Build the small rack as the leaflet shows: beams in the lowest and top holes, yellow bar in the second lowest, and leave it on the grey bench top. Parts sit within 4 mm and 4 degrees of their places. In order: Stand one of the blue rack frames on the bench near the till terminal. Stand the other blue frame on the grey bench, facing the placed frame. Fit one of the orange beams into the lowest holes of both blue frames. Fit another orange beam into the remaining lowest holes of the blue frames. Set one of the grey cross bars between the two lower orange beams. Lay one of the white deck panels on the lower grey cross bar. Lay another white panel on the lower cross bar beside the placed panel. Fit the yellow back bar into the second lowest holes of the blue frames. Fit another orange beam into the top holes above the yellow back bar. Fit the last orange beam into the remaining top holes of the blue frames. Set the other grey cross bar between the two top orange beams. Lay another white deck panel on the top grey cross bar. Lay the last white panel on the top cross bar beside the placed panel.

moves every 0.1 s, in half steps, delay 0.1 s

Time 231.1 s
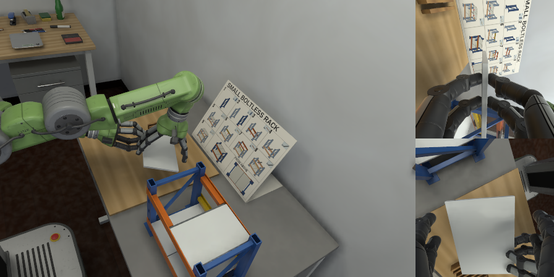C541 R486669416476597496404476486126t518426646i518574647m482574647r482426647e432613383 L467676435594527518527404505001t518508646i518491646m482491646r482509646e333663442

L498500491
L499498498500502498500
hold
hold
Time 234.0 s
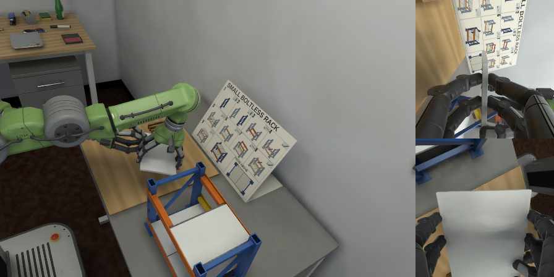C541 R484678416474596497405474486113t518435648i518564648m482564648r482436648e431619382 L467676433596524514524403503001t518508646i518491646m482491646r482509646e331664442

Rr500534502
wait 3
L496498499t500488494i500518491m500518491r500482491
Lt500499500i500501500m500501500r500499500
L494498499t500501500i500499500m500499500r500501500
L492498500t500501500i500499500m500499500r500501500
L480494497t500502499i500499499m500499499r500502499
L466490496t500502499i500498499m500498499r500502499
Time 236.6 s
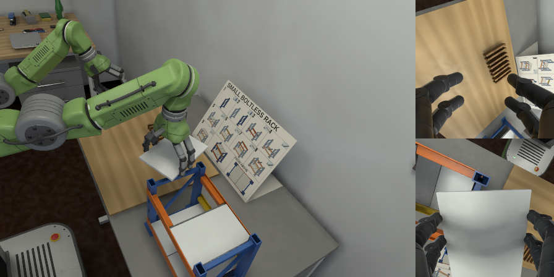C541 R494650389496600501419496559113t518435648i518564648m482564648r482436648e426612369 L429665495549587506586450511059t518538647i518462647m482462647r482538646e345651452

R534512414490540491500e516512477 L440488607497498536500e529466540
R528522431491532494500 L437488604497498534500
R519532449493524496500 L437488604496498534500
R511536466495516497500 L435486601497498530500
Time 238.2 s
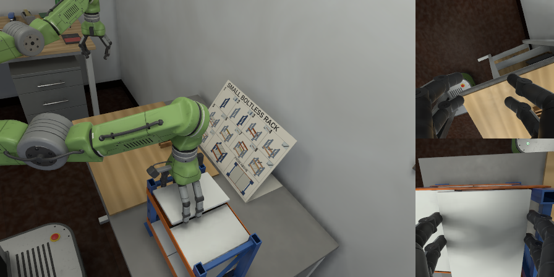C541 R504660365502600491447508585113t518435648i518564648m482564648r482436648e429618363 L397659547500600500599500514059t518538647i518462647m482462647r482538646e358621485

hold
R498506500
R496514499500500498500
R496518499
R499516498
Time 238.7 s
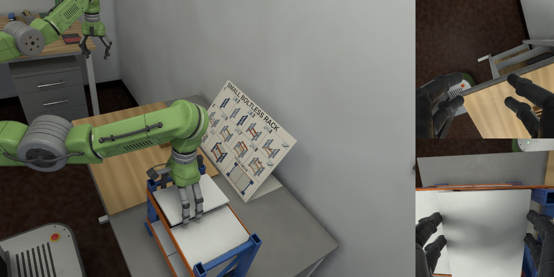C541 R504663365502600491447508585113t518435648i518564648m482564648r482436648e429620363 L397659547500600500599500514059t518538647i518462647m482462647r482538646e358621485

R500510500
R502504500
R500502500
R498506500500500498500
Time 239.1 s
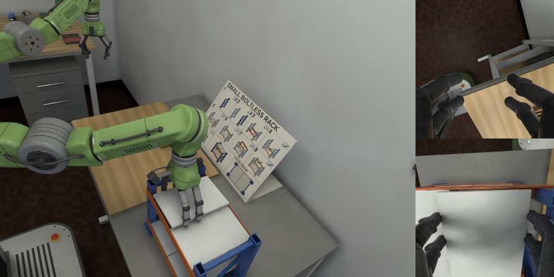C541 R505665365502600491447508585113t518435648i518564648m482564648r482436648e429622363 L397659547500600500599500514059t518538647i518462647m482462647r482538646e358621485

R496508499503500497500
R495506497503500497500
R495504497
R497502497500500498500
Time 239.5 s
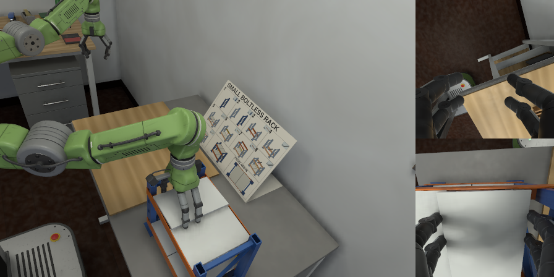C541 R504667365504600493448508585113t518435648i518564648m482564648r482436648e428623362 L397659547500600500599500514059t518538647i518462647m482462647r482538646e358621485

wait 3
R498498500t500510502i500483503m500484503r500517503
Rt500501500i500500501m500500501r500500501
Rt500499500i500501500m500501500r500499500
Rt500498500i500501500m500501500r500499500
Rt500498500i500501500m500501500r500499500
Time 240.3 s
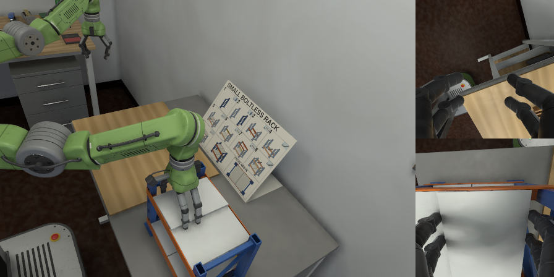C541 R505667365504600493448508585117t518434648i518567648m482567648r482434648e427624362 L397659547500600500599500514059t518538647i518462647m482462647r482538646e358621485

hold
hold
R499496498t500498500
Ri500500499m500500499r500499499
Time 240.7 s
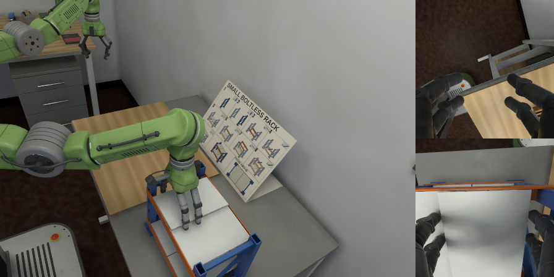C541 R505667365504600493448508585120t518432648i518568648m482568648r482433648e427624362 L397659547500600500599500514059t518538647i518462647m482462647r482538646e358621485

Ri500501499m500501499r500498499
R500498500501500502500
R504494501505500503500
R506492501507500504500
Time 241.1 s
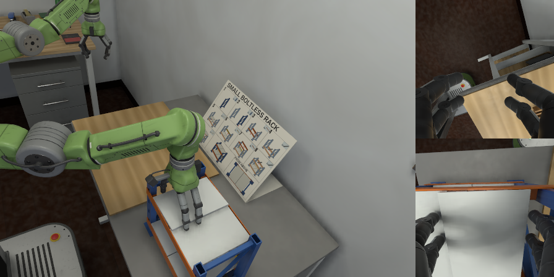C541 R505667365504600493447508585122t518430647i518568647m482568647r482432647e428624362 L397659547500600500599500514059t518538647i518462647m482462647r482538646e358621485

R506494501509500504500t500500499i500501500m500501500r500499500
R506492501509500504500
R506492501509500506500
R506492501509500506500
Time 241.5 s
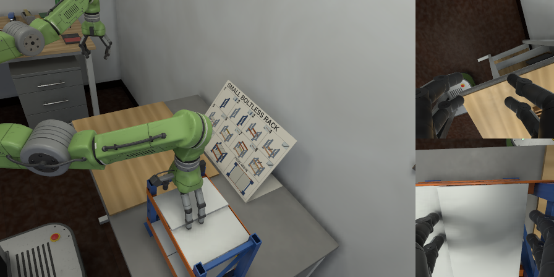C541 R506665366500600499447501585123t518430647i518569647m482569647r482430647e431621361 L397659547500600500599500514059t518538647i518462647m482462647r482538646e358621485

R508494502509500504500
R508494502511500505500
R506492501511500505500
R506492501509500504500
